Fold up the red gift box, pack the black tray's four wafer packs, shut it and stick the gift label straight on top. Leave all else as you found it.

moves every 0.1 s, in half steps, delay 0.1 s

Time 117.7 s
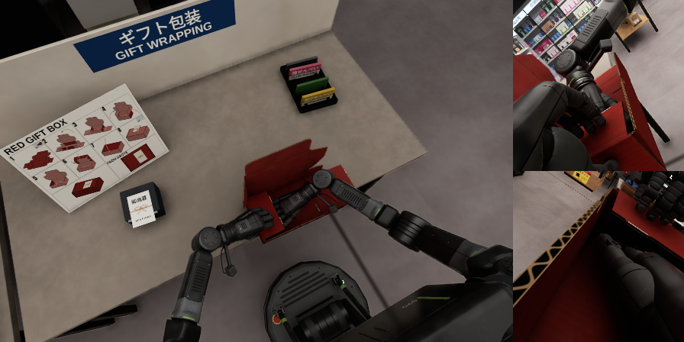C566 R526767317475593475414467461029t556604574i527640601m504655601r482646596l460623585e615713295 L505741303537591518419542459040t516479624i521425626m505424626r488425621l473423609e457687214

R498500513517524505500 L506500498
R493500509514522503500 L504498499t499499500
R486498503508516504500r500500501 Lm500502499
R482498498m496499501 L504500499t501499500
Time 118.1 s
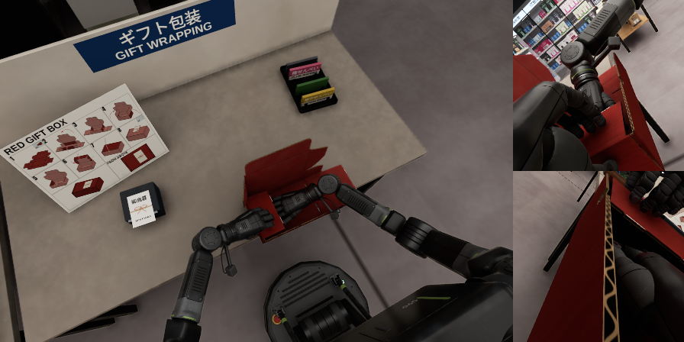C566 R525768320470595488410468470029t556604574i526640601m509654601r483645597l460623585e620716290 L506740303537591518419541459040t513480624i521425626m504424626r488425621l473423609e457686214

R479500495 Lt502499500m499502499
R484500497 Lt503499500
R506500504m494499501
R526498512m493499501 Lt504501500i500497499m500498500r500498500l500497500
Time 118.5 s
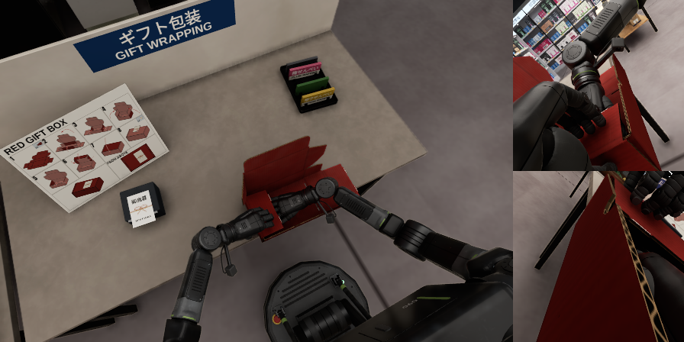C566 R522767319468594489410467471028t556604574i526640601m510653601r483645598l460623585e618716289 L505740303537591518419541459041t512481624i521425626m504426625r488425621l473423609e457686214

R551498524501502497500m493500501 L506500500498500505500t504502500m500496500r500497500l500496500
R570496530m495500500 L505498502495500510500t502502500i500498500l500498500
R578490534500496489500m501500500 L506496504492498513500t499505500i500496501m501494501r500496500l500496500
R575482537500492481500 L506496504492498513500t498504500i500497500m501496501r500497500l500498500
